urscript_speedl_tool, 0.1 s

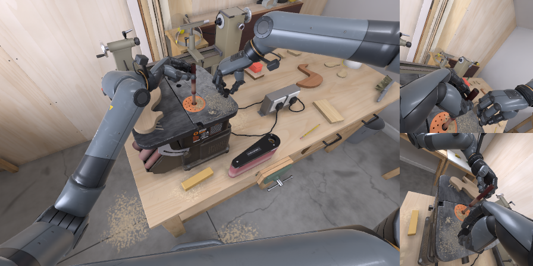R 92 418 480, 0 100 -1, -99 0 14, 16, tips 17 30 123, 25 62 125, 6 63 124, -13 57 121. L -28 355 486, 93 35 11, 12 0 -99, 9, tips 17 -34 123, 25 -59 125, 6 -59 125, -14 -43 56. Base. Head -7 54. Camera 1579, 0 81 58, 100 0 0

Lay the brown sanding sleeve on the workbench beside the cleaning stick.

speedl(in_tool([0.004, -0.014, 0.086, 0.02, 0.00, 0.16]), a=5) # right
rq_move(253) # right
set_thumb([0.000, 0.000, 0.000]) # right
set_index([0.000, 0.000, 0.000]) # right
set_middle([0.000, 0.000, 0.000]) # right
set_ring([0.000, 0.000, 0.000]) # right
speedl(in_tool([0.168, 0.000, -0.068, 0.00, 0.00, 0.00]), a=5) # left
rq_move(255) # left
set_thumb([0.000, 0.000, 0.000]) # left
set_index([0.000, 0.000, 0.000]) # left
set_middle([0.000, 0.000, 0.000]) # left
set_ring([0.000, 0.000, 0.000]) # left
set_base([0.000, 0.000, 0.00])
set_head([0.00, 0.00])
